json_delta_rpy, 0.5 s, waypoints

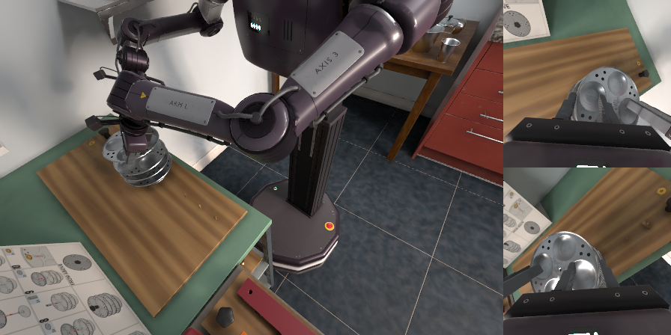R 414 -388 982, 55 4 -83, -41 -86 -31, 43. L 474 -268 988, 33 -45 -83, -40 -86 30, 43. Base. Camera 537 346 1460, -41 -49 -77, -69 72 -9

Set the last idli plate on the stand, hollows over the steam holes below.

{"right": {"position": {"x": 0.5, "y": 1.7, "z": -4.2}, "rotation": {"roll": 0.2, "pitch": -0.2, "yaw": 0.2}, "grip": 0.38}, "left": {"position": {"x": -1.3, "y": 0.6, "z": -5.2}, "rotation": {"roll": -0.3, "pitch": 0.1, "yaw": 0.1}, "grip": 0.38}}
